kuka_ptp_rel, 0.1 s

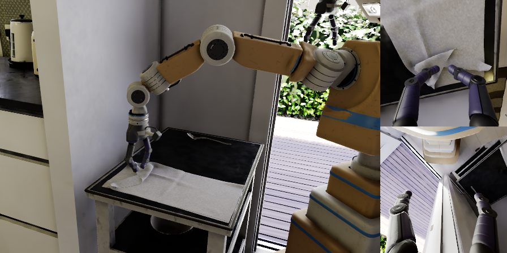R joints 156 -18 -129 53 67 103 -151, 281 45 1110, 0 0 -100, 0 100 0, 126, tips 0 -74 146, 0 74 147. L joints -52 120 -18 57 -18 48 46, 281 729 720, 0 -1 -100, -51 86 0, 16, tips 0 17 146, 0 -16 147. Torso joints 346. Camera -581 973 1182, 85 -41 -34, -42 -91 5

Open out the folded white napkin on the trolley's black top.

L: PTP_REL {A1 0.52, A2 0.46, A3 -2.04, A4 0.92, A5 2.61, A6 -0.39, A7 -5.62}
L: GRIP(14.9)
